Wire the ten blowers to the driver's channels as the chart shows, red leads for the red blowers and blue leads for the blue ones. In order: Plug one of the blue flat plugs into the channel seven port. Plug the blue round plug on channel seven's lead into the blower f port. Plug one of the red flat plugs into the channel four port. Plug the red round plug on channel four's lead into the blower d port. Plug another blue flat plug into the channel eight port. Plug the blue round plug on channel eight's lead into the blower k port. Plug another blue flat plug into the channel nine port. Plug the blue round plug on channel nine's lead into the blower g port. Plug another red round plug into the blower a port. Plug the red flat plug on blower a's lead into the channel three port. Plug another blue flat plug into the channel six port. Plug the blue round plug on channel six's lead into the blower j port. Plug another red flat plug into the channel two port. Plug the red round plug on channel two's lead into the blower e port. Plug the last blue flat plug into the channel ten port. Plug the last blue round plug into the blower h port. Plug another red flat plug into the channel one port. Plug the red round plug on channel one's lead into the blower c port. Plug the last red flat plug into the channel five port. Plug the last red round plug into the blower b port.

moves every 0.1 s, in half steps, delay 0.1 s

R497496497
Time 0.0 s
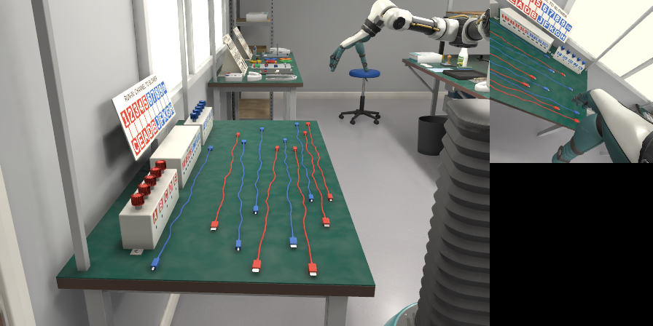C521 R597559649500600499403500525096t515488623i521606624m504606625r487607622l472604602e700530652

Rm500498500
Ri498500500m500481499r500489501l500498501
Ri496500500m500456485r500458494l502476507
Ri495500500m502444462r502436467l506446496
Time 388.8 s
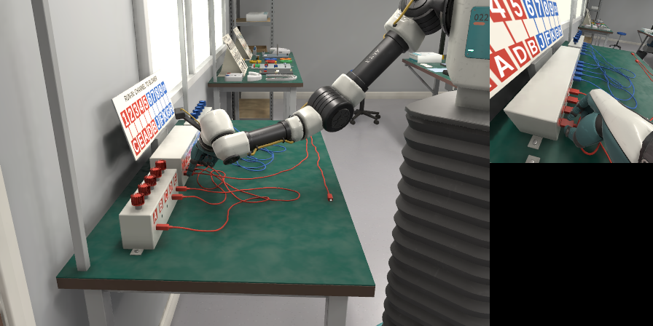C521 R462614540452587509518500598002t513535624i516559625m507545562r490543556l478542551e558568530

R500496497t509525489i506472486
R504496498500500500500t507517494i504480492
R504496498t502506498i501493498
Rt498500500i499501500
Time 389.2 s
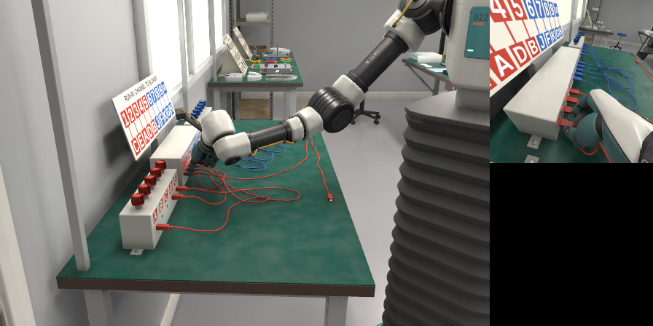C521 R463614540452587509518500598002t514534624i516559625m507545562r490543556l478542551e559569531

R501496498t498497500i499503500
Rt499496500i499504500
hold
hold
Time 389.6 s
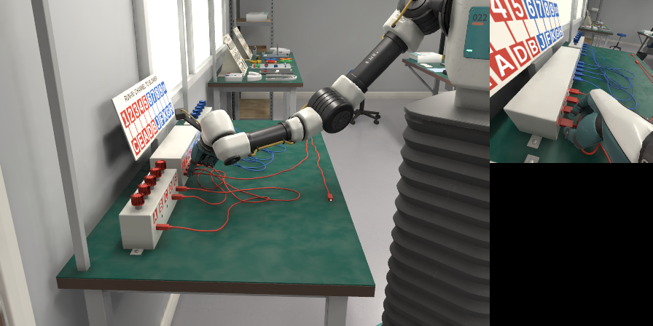C521 R462614540452587509518500598007t513532624i516563626m507545562r490543556l478542551e559569531

Rt500499500m500500501r500500501l500500501
hold
hold
hold
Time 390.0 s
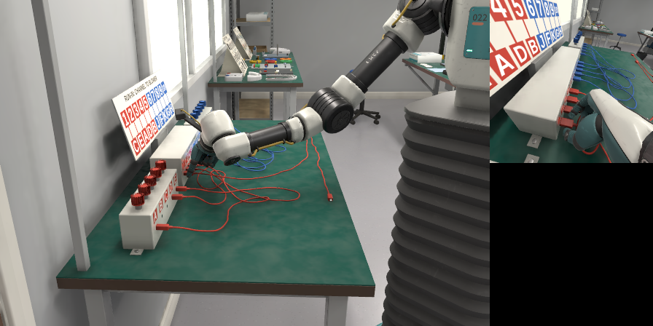C521 R463614540452587509518500598009t513530624i515564626m507545563r490542557l478542552e559569531

hold
R503496503i499501499
hold
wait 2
R507484501
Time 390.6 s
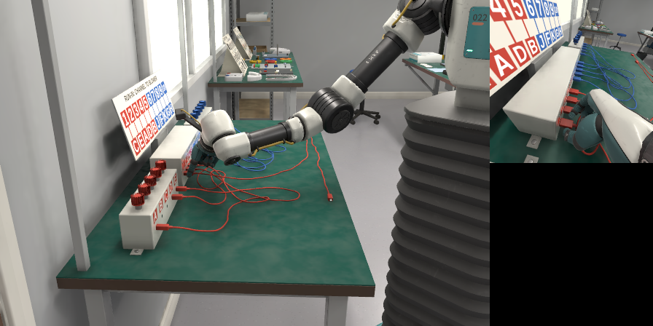C521 R463614540452587509518500598009t513530624i515563624m507545563r490542557l478542552e559569531

R513470500i499502501
R521458500500494497500i500501501m500500502r500499501l500499501
R531452500499488492500t502499500i500501500m499498511r500498509l501497508
R541456503499480486500t503504500i501496499m499499510r500498508l501497507
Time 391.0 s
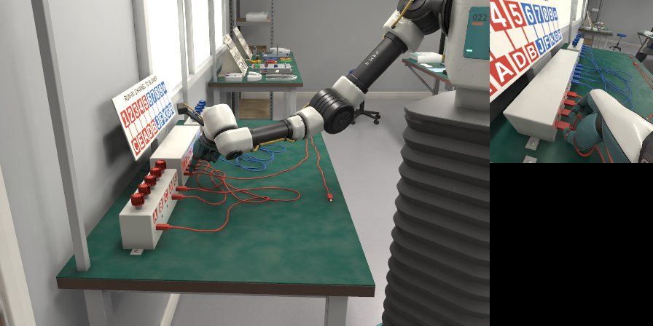C521 R465609540452588508516500599010t513530624i515566625m507545564r490542557l478542552e561570535

R546468507498472483500t502500501i500499500m500500503r500499503l500499502
R549482507500468482500m500500502r500500502l500500502
R547488506501468480500m500500502
R545494506502468478500t500499500m500500502l501500502
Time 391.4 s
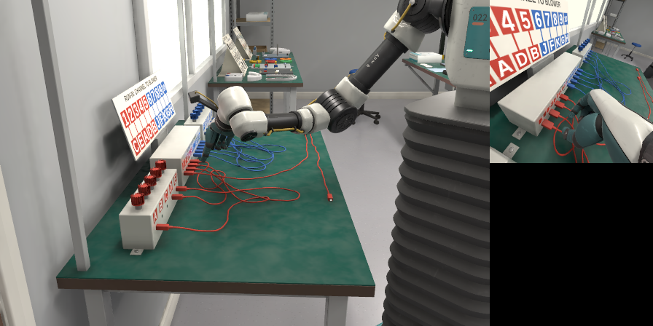C521 R474603541462592499497499600009t515530625i515565625m506544571r490540564l478539557e566573548

R542498506504468477500i500499500m500500502r500500501
R543500505505466478500m500500501
R543498505505466478500
R543498505507468480500
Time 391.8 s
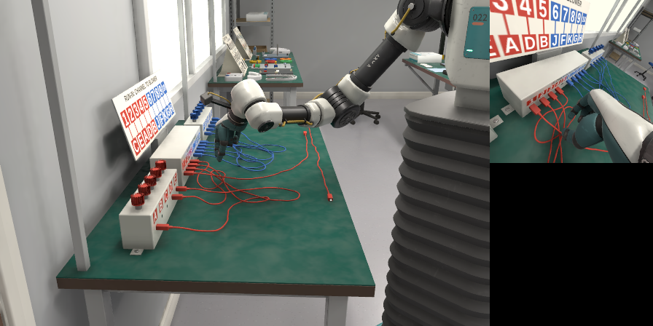C521 R484603542478597495473499596009t515530625i515564625m506543574r490540566l479539559e571573559

R543500505508468481500
R544502503508466481500
R544500503510468482500
R543500502513468482500
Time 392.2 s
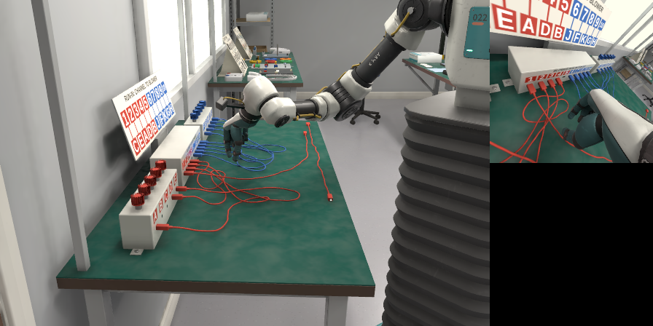C521 R494604544494600497450500587009t515529625i515564625m506543574r490540566l479539559e575570570

R543500502513466482500
R543502502513468485500
R544502500514468486500
R544502500516468484500
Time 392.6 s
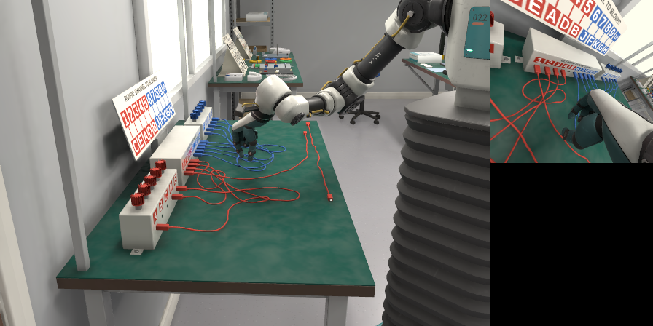C521 R503605545506600506431500572009t515529625i515564625m506543574r490540566l479539559e579568577

R546500502517466486500
R544502500517466488500
R545502499517468488500
R547502500519468490500
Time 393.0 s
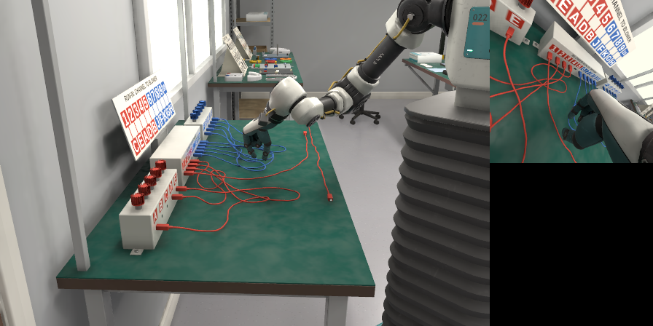C521 R513606546512597521415499553009t515529625i515564625m506543574r490540566l479539559e585569580

R547502500519468493500
R547504500519466493500
R545504499519468493500
R544504497519470495500
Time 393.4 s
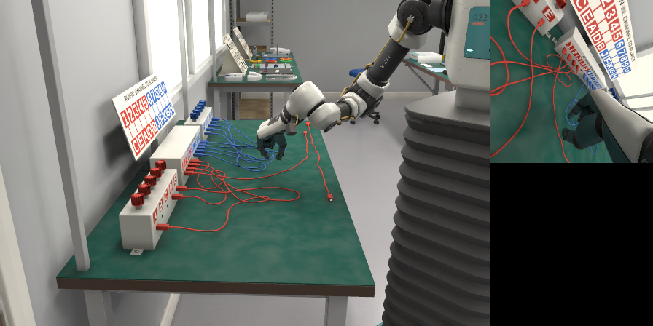C521 R523606547511592537405499530009t515529625i515564625m506543574r490540566l479539559e595573581

R543502499518472497500
R536502501515476497500
R527500499513480497500
R514500499
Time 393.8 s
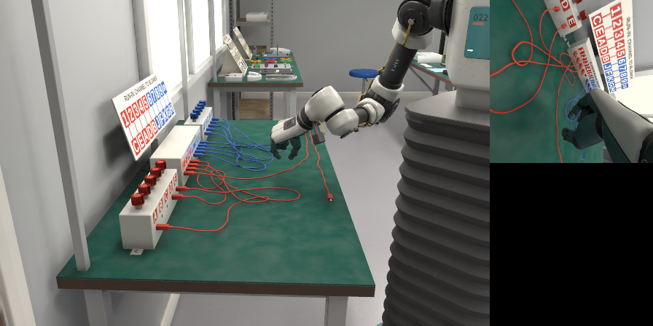C521 R531607548505586550401500510009t515529625i515564625m506543574r490540566l479539559e607576579

hold
R500498497500500500500
hold
hold
